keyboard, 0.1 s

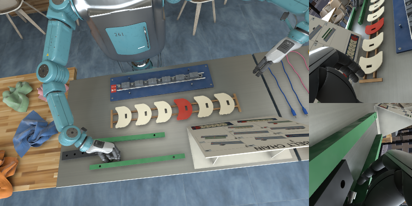R -268 719 10, 12 81 -57, 99 -6 12, 27, tips 15 18 125, 15 75 126, 7 44 74. L 412 582 382, 0 100 0, 75 0 67, 56, tips 15 -11 124, 21 -82 126, 4 -83 125. Base. Camera 736, -9 93 37, 100 10 0

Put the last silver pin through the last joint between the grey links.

R> d3
